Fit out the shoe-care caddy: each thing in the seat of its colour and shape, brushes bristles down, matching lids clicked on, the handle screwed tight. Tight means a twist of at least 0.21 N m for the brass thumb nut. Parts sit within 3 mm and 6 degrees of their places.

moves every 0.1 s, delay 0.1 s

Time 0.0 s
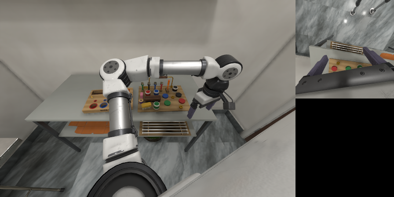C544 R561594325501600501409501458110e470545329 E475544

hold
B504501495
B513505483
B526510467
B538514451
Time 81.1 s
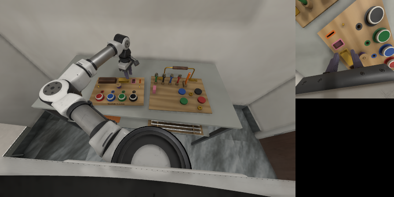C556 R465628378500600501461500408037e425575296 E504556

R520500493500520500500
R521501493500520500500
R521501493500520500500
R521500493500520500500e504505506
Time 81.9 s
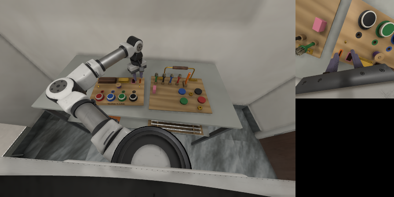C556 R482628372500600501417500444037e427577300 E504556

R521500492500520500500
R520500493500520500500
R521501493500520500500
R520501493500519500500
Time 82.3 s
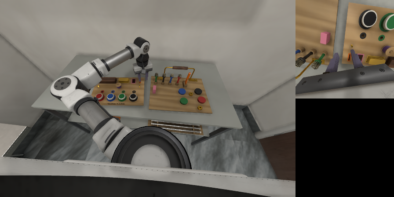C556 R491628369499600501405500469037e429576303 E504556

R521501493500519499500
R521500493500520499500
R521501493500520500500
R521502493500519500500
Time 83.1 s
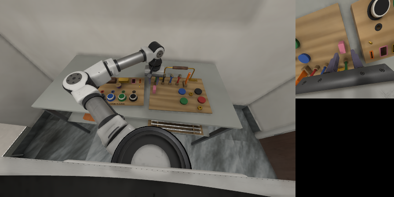C556 R509631363500600501401500513037e435578309 E504556

R503510499
hold
R500501500
hold
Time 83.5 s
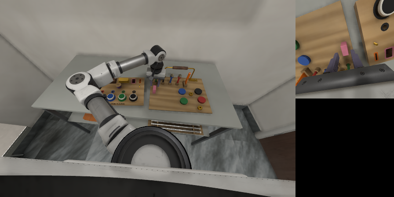C556 R510635363500600501401500513037e436579310 E504556

hold
R500506500
R500513500
R500519500
R500521500
R500518500
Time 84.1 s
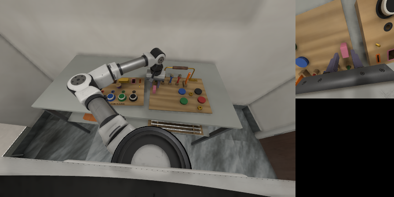C556 R510639363500600501401500513037e436581310 E504556

R500513500
hold
hold
R500500500
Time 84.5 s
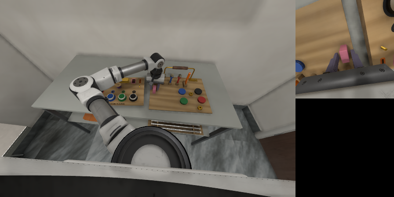C556 R510645363500600501401500513037e436584310 E504556

hold
R500500500500500500480
hold
hold
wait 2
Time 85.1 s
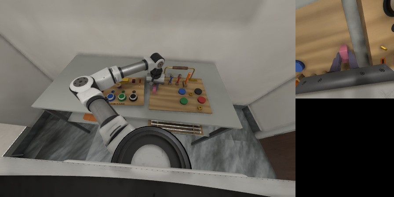C556 R510644363500600501401500513021e436584310 E504556

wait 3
R500491500
R497480502
R488470506e495487496
R477466512500499500500
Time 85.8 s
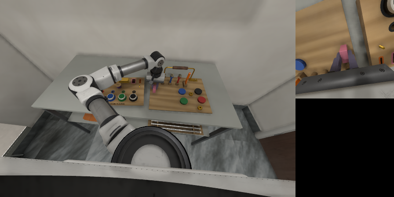C556 R510641363500600501401500513021e436582310 E504556

R465470518500497500500
R457477522500495500500
R452484525500494500500
R451488525500494500500
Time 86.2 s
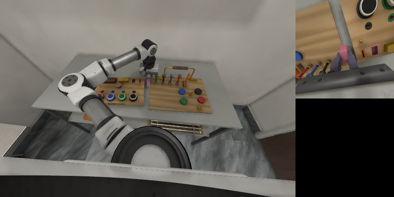C556 R497629370500600501400500509021e432577306 E504556

R451493525500494501500
R454499523501495501500
R463509519501497501500
R474518514
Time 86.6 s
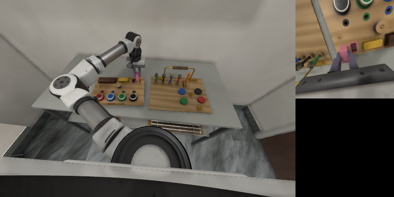C556 R477626379500600501400500501021e429575302 E504556

R486520508500499500500
R494518503
R499511500
hold
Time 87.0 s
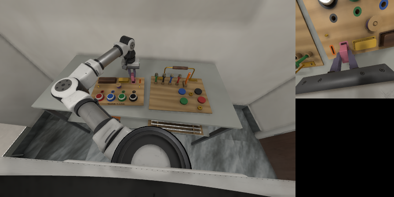C556 R470633383500600501400500499021e428579302 E504556

R501501500
hold
R500500500
hold
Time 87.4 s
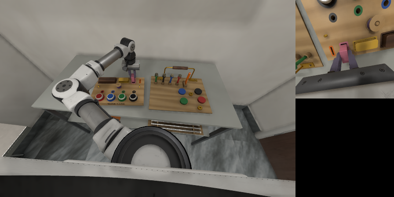C556 R470635383500600501400500499021e428579302 E504556

hold
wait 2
R500502500501501500500
R500505500
R500506500501500500500e498507498
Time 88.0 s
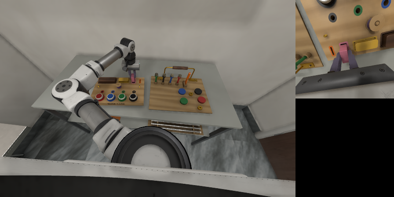C556 R470635383500600502400500500021e428579302 E504556

R500506500
R500506500
R501506500
R501506500
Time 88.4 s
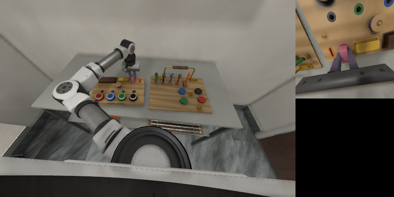C556 R471629388500600502400500501021e428574307 E504556

R500506500
R500506500
R500506500
R500506500
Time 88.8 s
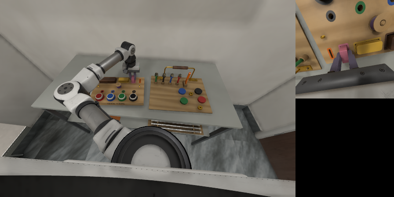C556 R471632388500600502400500501021e428575307 E504556

R500506500
R500506500
R500506500
hold
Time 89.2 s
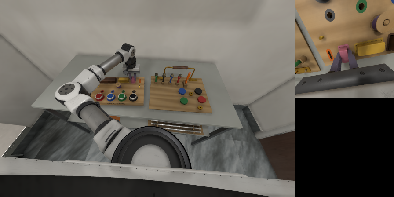C556 R471635388500600502400500501021e428576307 E504556

hold
hold
R500500500500500500510
hold
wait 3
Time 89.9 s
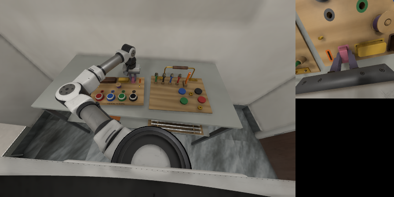C556 R471635388500600502400500501021e428576307 E504556

hold
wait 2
R500491500
R501480500
R503469500
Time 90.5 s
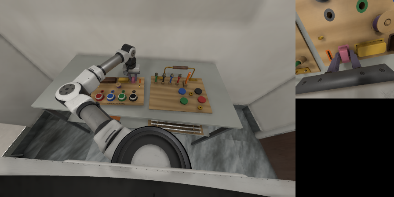C556 R471634388500600502400500501031e428576307 E504556

R507464500500500500510
R517464499
R528467499500499500500
R540473499500495500500
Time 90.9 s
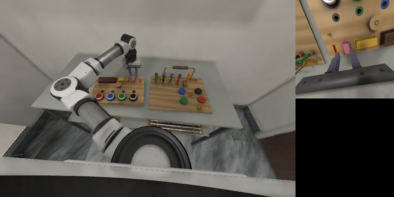C556 R474621388500600503400500500031e429569308 E504556

R548478499499491500500
R553484498499488500500
R555489498499487500500
R556493498500487500500e528498525
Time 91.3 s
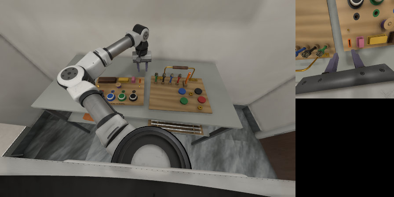C556 R492611387500600502401500490041e437563316 E504556

R557494498500487499500e529499524
R558495498500486499500
R557496498499486500500
R557497498499487500500
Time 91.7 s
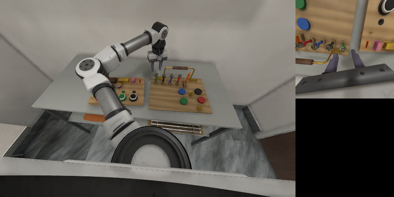C556 R515617382500600502404500470041e448570320 E504556

R557497498500487499500
R557499498500489499500
R556501498500491499500
R550506499
